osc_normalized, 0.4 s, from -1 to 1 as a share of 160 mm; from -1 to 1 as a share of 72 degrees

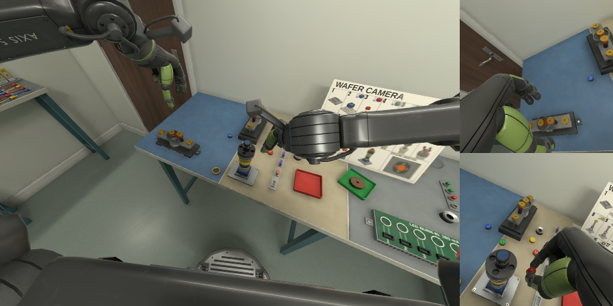R 413 -66 203, 14 29 -95, 94 -33 4, 1, tips 15 35 124, 16 57 125, 7 45 62, -10 43 56, -22 41 51. L 481 200 313, 0 0 -100, -100 0 0, 63, tips 15 -7 125, 24 -85 126, 6 -86 126, -10 -41 66, -22 -39 60. Base. Head 6 50. Camera 98 9 545, 63 6 -77, 10 -99 0

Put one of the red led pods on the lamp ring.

[0.064, 0.139, -0.098, 0.000, 0.000, 0.000, 0.99, 0.000, 0.000, 0.000, 0.000, 0.000, 0.000, 0.000, 0.000, 0.000, 0.000, 0.000, 0.000, 0.000, 0.000, 0.000, 0.001, 0.005, -0.001, 0.000, 0.000, 0.000, -0.32, 0.000, 0.000, 0.000, 0.000, 0.000, 0.000, 0.000, 0.000, 0.000, 0.000, 0.000, 0.000, 0.000, 0.000, 0.000, 0.000, 0.000, 0.000, 0.000, 0.000]
